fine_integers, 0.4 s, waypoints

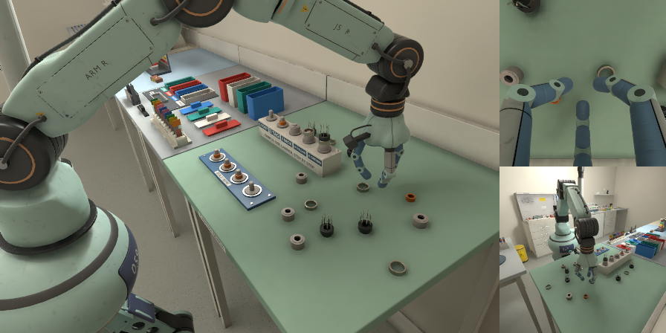R 613 -26 57, 0 0 -100, 22 98 0, 29, tips 0 -22 146, 20 11 147, -19 11 147. Base. Camera 259 -559 497, 13 83 -54, 97 -22 -11
61301,-2601,5722,-3492,-31179,-45,2903,0,-2229,14606,1985,1135,14658,-1936,1124,14679,0,0,0

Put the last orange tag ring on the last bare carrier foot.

67346,-6191,3761,-3515,-31269,-17,2881,0,-2159,14616,1952,1127,14647,-1983,1122,14723,-2,-2,0
